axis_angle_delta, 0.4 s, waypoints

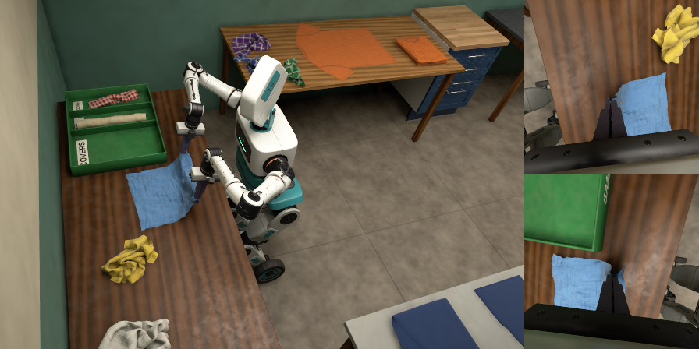R 387 -159 125, 24 0 -97, -97 1 -24, 1. L 389 133 126, 24 0 -97, 97 -1 24, 2. Base. Camera 686 1254 1606, -31 -59 -74, -93 34 12

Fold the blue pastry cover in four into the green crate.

right position: -4.5 0.0 -4.1; rotation: 0.04 1.00 0.00 7.4; gripper: 0.0
left position: -4.5 0.1 -4.1; rotation: 0.04 1.00 0.00 7.3; gripper: 0.0
